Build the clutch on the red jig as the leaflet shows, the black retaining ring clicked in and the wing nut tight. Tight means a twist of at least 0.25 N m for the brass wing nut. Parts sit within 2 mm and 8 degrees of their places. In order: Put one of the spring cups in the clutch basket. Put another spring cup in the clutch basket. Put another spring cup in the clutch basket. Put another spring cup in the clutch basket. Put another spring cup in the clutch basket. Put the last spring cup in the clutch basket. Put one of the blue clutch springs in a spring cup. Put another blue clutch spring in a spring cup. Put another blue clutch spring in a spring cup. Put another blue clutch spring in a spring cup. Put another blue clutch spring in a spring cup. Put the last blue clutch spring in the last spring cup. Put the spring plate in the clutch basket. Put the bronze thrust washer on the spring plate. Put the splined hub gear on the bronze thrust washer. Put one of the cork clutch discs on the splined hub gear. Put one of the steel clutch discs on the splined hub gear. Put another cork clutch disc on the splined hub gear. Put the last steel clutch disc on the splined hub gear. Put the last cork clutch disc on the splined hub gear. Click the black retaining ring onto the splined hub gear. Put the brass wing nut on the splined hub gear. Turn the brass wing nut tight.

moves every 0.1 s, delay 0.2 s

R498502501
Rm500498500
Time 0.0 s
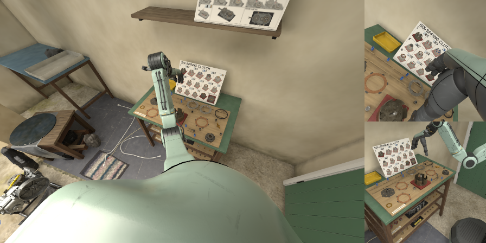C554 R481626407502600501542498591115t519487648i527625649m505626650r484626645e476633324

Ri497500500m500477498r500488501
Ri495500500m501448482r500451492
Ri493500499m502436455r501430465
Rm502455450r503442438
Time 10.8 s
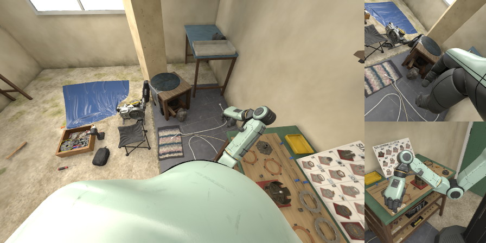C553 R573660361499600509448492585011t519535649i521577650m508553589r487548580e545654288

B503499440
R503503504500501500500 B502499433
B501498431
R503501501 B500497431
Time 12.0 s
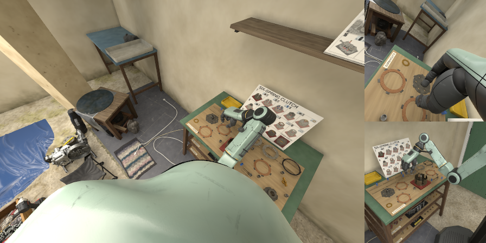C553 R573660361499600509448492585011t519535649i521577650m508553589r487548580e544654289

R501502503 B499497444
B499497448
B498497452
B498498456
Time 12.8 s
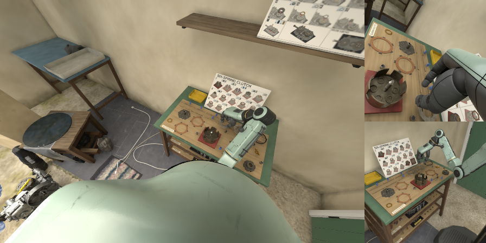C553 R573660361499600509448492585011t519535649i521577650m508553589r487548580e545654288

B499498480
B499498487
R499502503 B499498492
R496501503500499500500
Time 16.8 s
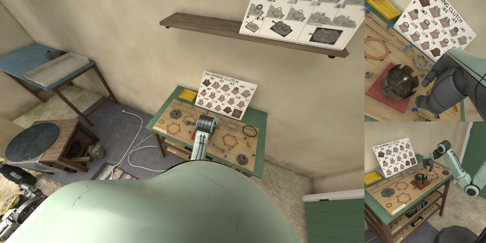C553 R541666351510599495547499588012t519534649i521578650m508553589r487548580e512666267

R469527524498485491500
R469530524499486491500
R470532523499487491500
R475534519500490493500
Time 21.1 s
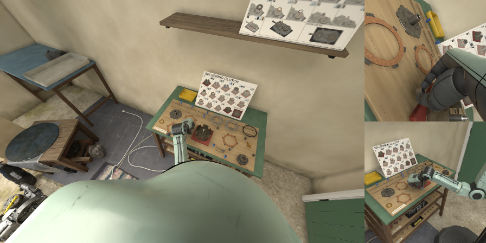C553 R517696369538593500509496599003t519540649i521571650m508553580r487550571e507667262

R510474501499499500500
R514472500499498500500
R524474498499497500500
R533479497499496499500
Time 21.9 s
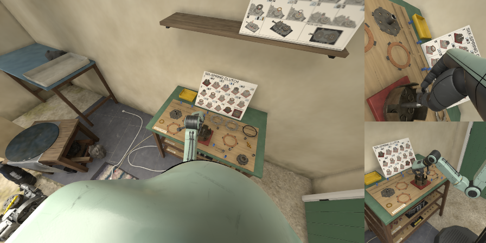C553 R532675367537593502503497600003t519540649i521571650m508553579r487550570e510666267

R520518499500498499500
R512517500
R506511501
hold
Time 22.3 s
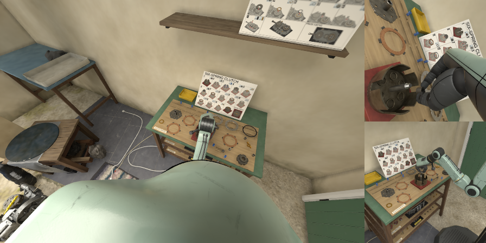C553 R547677364537593504496497600002t520541649i521572650m508553579r487550570e512666265

hold
hold
R500506502
R500511502
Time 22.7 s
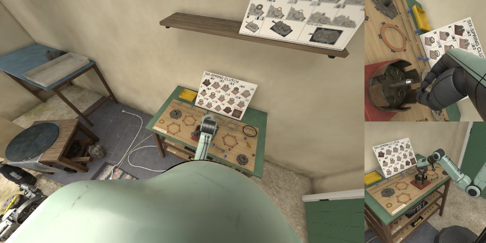C553 R549680364537593505495497600002t520541649i521572650m508553579r487550570e512666264

R500516502
R500518502500499500500
R500518502
R500518502
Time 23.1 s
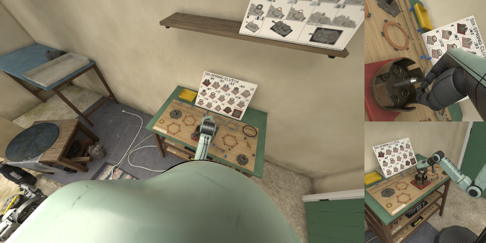C553 R549684364537593505495497600002t520541649i521572650m508553579r487550570e511667263

R499517502
R499516502
R500513502
R500511502
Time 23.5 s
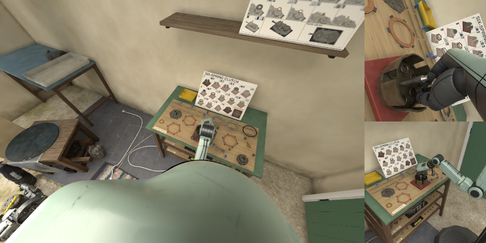C553 R549691364537593505494497600002t520541649i521572650m508553579r487550570e510667260

R500509502
R500507502
hold
R500504502
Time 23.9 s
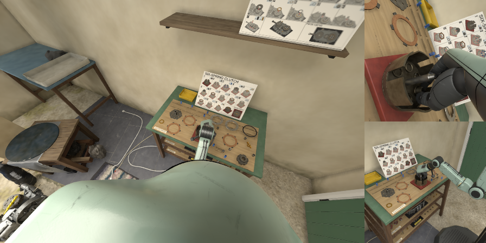C553 R549694364537593505494497600002t520541649i521572650m508553579r487550570e510667259

hold
Rt500506498
Rt500504499i501496499
Rt500501500i500499500
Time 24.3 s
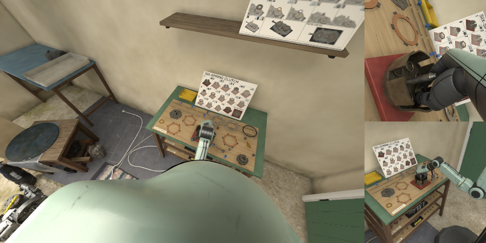C553 R549695364537593505494497600002t520541649i521572650m508553579r487550570e510667259

Rt500499500i500501500
hold
Rt501499500i500501500
hold
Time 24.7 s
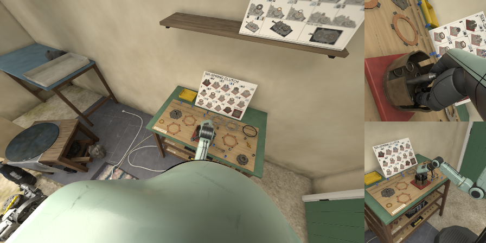C553 R549695364537593505494497600004t520540649i521573650m508553579r487550570e510667259

Rt500497500i499503500
hold
Rm500500502r500499502
Rr500499505
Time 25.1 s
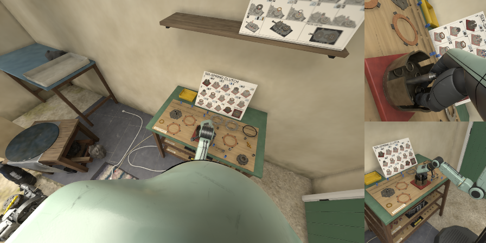C553 R549695364537593505494497600006t521538649i521574650m508553579r487550570e510667259

Rm500500503r500499506
Rt499500500r500499506
R500502502m500500503
R500497502r500500503
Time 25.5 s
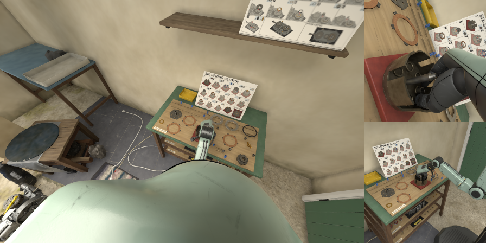C553 R549695364537593505494497600009t520536649i521576650m508553582r487549576e510667259

R500492502m500500503
R500486502m500500503r500500501
R501481502
R505477504499499503500m500500503
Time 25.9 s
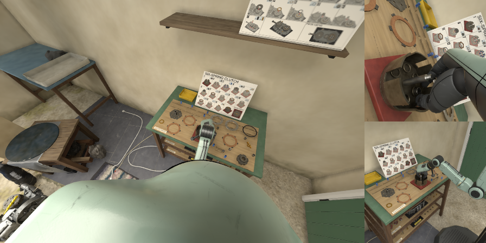C553 R549692364537593505494497600009t519536649i521576650m508553584r487549580e510667259

R510476508498498507500
R517485512498496511500m499500502
R523497515497494515500
R525506515496493517500m500500501
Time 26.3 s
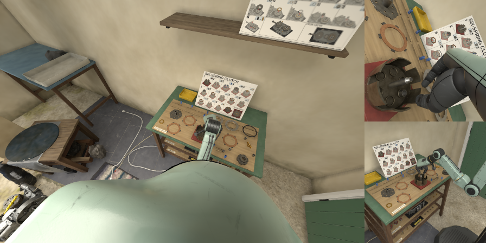C553 R552680366530595505492497600009t519536649i521576650m508552588r487549580e513666266

R525512515495493517500
R524514515495493517500
R523513515495493516500
R523513514495493515500
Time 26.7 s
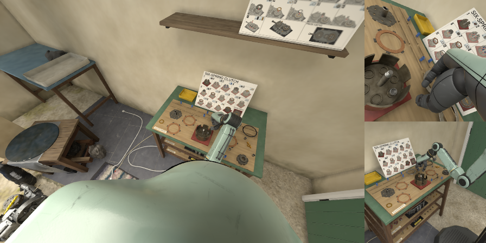C553 R561682370508600502483500599009t519536649i521576650m508552589r487549580e525662280

R522513514496494514500
R520512514496495513500
R519512513496495511500
R519512513496495510500
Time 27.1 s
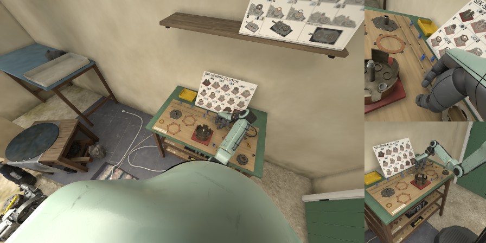C553 R570688376482598493471502596009t519536649i521576650m508552589r487549580e540653292

R517513513496496509500
R515518511495497508500
R510525507494497509500
R503525502494498508500
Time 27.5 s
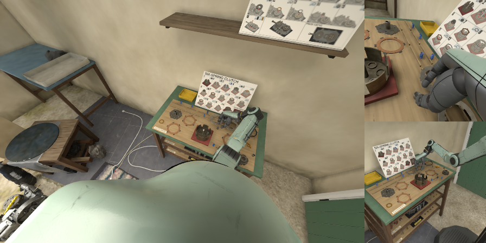C553 R577691380469594485463502593009t519536649i521576650m508552589r487549580e553641303

R498522498495500506500
hold
hold
hold
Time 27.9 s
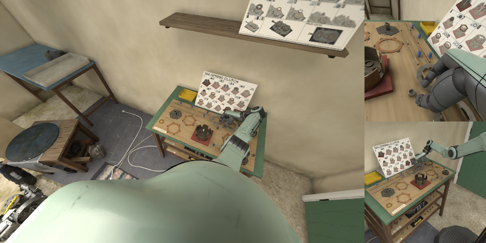C553 R580693381464592482461502592009t519536649i521576650m508552589r487549580e561630309

R497518499
R496517499t500499500i500501500
R491515498497500503500t500498500i500502500
R487515497497500502500
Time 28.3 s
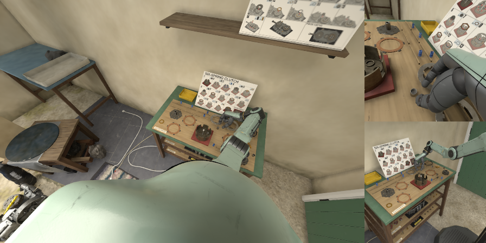C553 R579694381464591482461503592009t519536649i521576650m508552589r487549580e561631309

R487518497
R490520499498500502500
R495522500
R498523501
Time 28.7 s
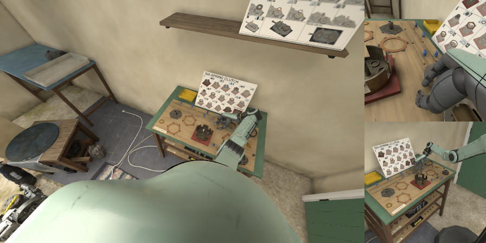C553 R575696379464591481461504592012t519534649i521578650m508553589r487549580e557635307

R499522501498500503500
R499520500497500503500
hold
R497516499
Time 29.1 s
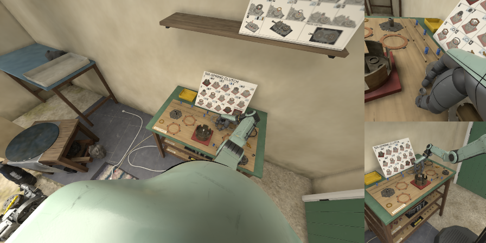C553 R574700379464591482461503592012t519534649i521578650m508553589r487549580e556636307

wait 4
R498514500
R499513499
hold
R498514500
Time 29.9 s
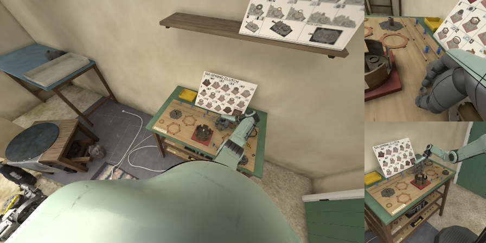C553 R574701379464591481461503592012t519534649i521578650m508553589r487549580e557636307

hold
Rt500503500i500499500
Rt500506500i500495500
Rt500507500i500494500
Rt500506500i500494500
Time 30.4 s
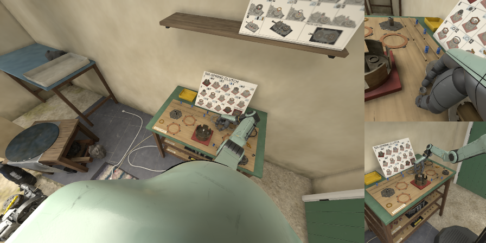C553 R574700379464591481461503592011t519535649i521578650m508553589r487549580e557636307

Rt500505500i501494500
Rt501504499i501496499m500500499r500500499
Rt501506498i501494498m500500496r500500496
hold
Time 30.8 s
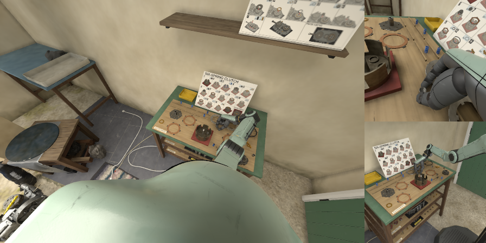C553 R574700379464591481461503592003t519540649i521573651m508553589r487549580e557636307

Rt500509498i501491498m500500496r500500496
R498513500m500500496r500500497
Rm500500496r500500497
R498510500t501508498m500500496r500501497
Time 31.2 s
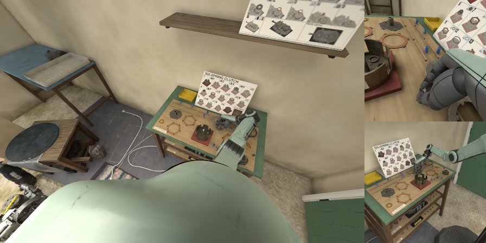C553 R574700379464591481461503592002t519541649i521572651m508553585r487549576e557636307

R499505501498500502500
R500497501
R500491502m500500498r500501498
R501485504499500501500
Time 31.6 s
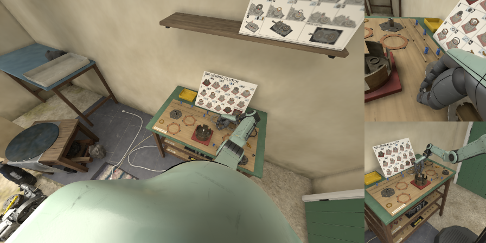C553 R574699379464591481461503592002t519541649i521572651m508553581r487549572e556636306

R502482505
R502488504500500501500
R503497505
R503502505
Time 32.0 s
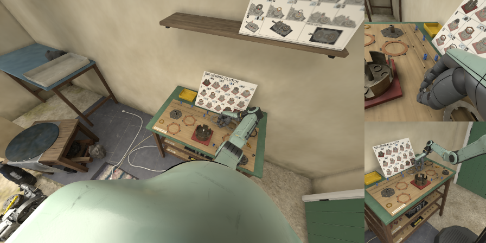C553 R574690379464591481461504592002t519541649i521572651m508553579r487550570e556637306

hold
hold
hold
Rt501506498i501494498m499500502r499500502
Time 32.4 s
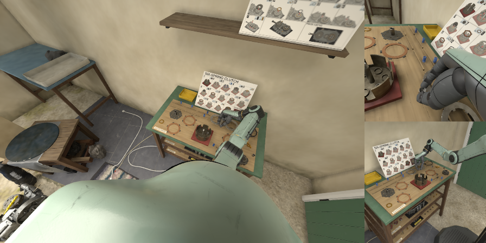C553 R574688379464591482461503592002t519541649i521572651m508553579r487550570e556637305

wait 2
Rm500500502r499500502
hold
Rm499500502
Rr499500502
Rm499500502
hold
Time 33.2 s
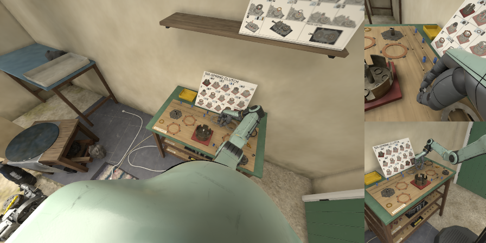C553 R574688379464591482461503592002t519541649i521572651m507553583r485550574e556637306

Rm500500502r500500502
Rm500500502
hold
R501505504m500502510r500501509
R498501502
R494496500500501500500m500503510r500502509
R488493498500503500500m500504510r500503509
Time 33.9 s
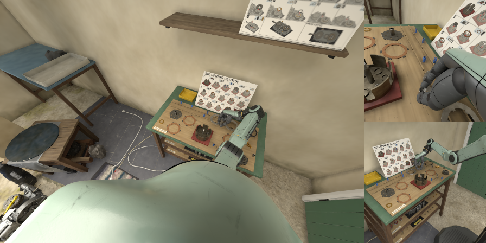C553 R574688379464591482461503592002t519541649i521572651m507553588r484550579e556637306

R485490497500503500500m500505510r500503510
R480489494500504500500m500506510r500504510
R475488493500506501500
R469488490499507501500
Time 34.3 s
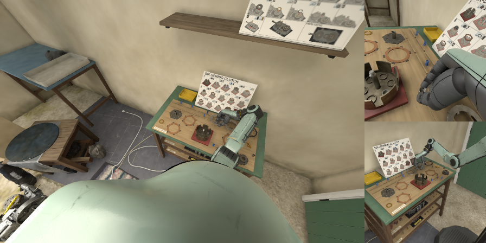C553 R569684377464592483464503593004t519541649i521572651m507557602r484553592e550643301

R465487488499508501500
R461487486500509501500
R458488485500509501500
R460497486499509501500
